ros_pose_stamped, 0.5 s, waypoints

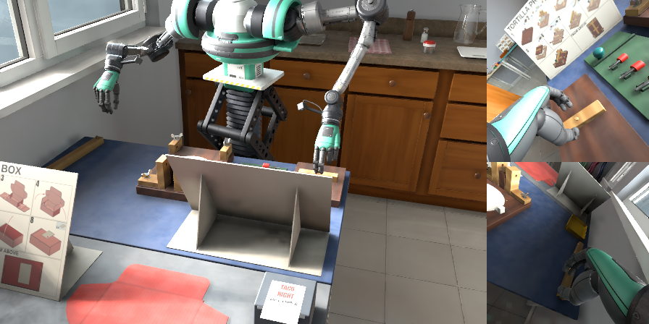R 398 -331 906, 0 0 -100, 98 20 0, 28, tips 15 25 125, 24 68 125, 6 68 125, -10 41 66, -21 39 60. L 283 477 825, 0 0 -100, -97 -24 0, 43, tips 15 -18 125, 23 -75 126, 6 -75 125, -10 -40 66, -22 -40 59. Base. Camera 1572 940 1542, -76 -45 -46, -51 86 0
right_pose: {position: {x: 0.3983, y: -0.3305, z: 0.9065}, orientation: {x: -0.631, y: -0.776, z: 0.000, w: 0.002}}
right_gripper: {position: 0.0282}
right_thumb: {thumb_x: 0.0150, thumb_y: 0.0249, thumb_z: 0.1245}
right_index: {index_x: 0.0235, index_y: 0.0681, index_z: 0.1254}
right_middle: {middle_x: 0.0060, middle_y: 0.0682, middle_z: 0.1250}
right_ring: {ring_x: -0.0097, ring_y: 0.0407, ring_z: 0.0656}
right_little: {little_x: -0.0209, little_y: 0.0386, little_z: 0.0597}
left_pose: {position: {x: 0.2832, y: 0.4766, z: 0.8249}, orientation: {x: -0.786, y: 0.618, z: 0.002, w: 0.001}}
left_gripper: {position: 0.0425}
left_thumb: {thumb_x: 0.0148, thumb_y: -0.0178, thumb_z: 0.1246}
left_index: {index_x: 0.0233, index_y: -0.0752, index_z: 0.1256}
left_middle: {middle_x: 0.0062, middle_y: -0.0754, middle_z: 0.1250}
left_ring: {ring_x: -0.0100, ring_y: -0.0399, ring_z: 0.0659}
left_little: {little_x: -0.0215, little_y: -0.0395, little_z: 0.0593}
base: {forward: 0.0000, left: 0.0000, turn_left: 0.000}

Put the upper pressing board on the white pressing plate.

right_pose: {position: {x: 0.3983, y: -0.3308, z: 0.9064}, orientation: {x: -0.631, y: -0.776, z: 0.000, w: 0.002}}
right_thumb: {thumb_x: 0.0149, thumb_y: 0.0250, thumb_z: 0.1246}
right_index: {index_x: 0.0235, index_y: 0.0677, index_z: 0.1254}
right_middle: {middle_x: 0.0060, middle_y: 0.0681, middle_z: 0.1249}
right_little: {little_x: -0.0206, little_y: 0.0386, little_z: 0.0597}
left_pose: {position: {x: 0.2819, y: 0.4710, z: 0.7946}, orientation: {x: -0.791, y: 0.612, z: 0.003, w: 0.002}}
left_gripper: {position: 0.0422}
left_thumb: {thumb_x: 0.0146, thumb_y: -0.0180, thumb_z: 0.1245}
left_index: {index_x: 0.0236, index_y: -0.0751, index_z: 0.1251}
left_middle: {middle_x: 0.0062, middle_y: -0.0755, middle_z: 0.1250}
left_ring: {ring_x: -0.0100, ring_y: -0.0398, ring_z: 0.0658}
left_little: {little_x: -0.0212, little_y: -0.0396, little_z: 0.0589}
